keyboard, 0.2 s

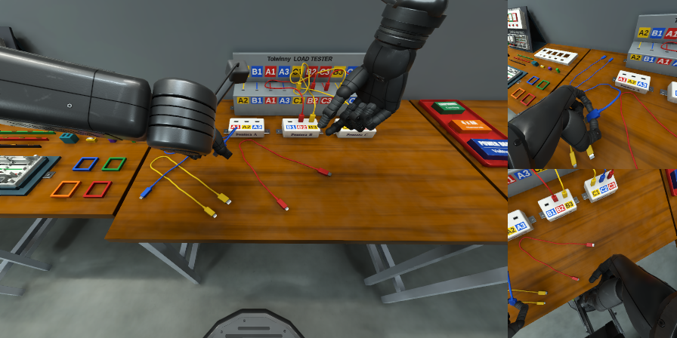R 136 211 281, -64 71 -30, 64 71 30, 10, tips 15 29 124, 16 65 125, 6 43 74, -10 40 66, -22 39 59. L -76 305 311, 35 90 25, 71 -8 -70, 5, tips 18 -32 106, 19 -60 108, 6 -45 62, -10 -42 56, -22 -42 51. Base. Head 0 36. Camera 423, 0 76 64, 100 0 0

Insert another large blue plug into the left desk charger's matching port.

R> a23 f4 w8 L> d35 r14 w8 i4 e6 l4 x5
